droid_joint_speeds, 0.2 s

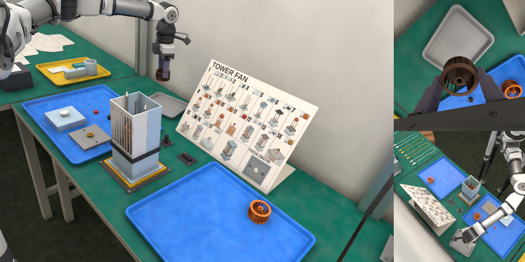R joints -37 94 101 62 81 82 13, 890 75 166, 0 0 -100, -60 -80 0, 56. Torso joints 680. Base. Camera 36 -550 607, 74 38 -56, 52 -84 13

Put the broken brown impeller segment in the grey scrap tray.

[0.13, -0.30, 0.16, -0.28, 0.11, -0.22, -0.22, 0.53, 0.000, 0.000, 0.000, 0.00]
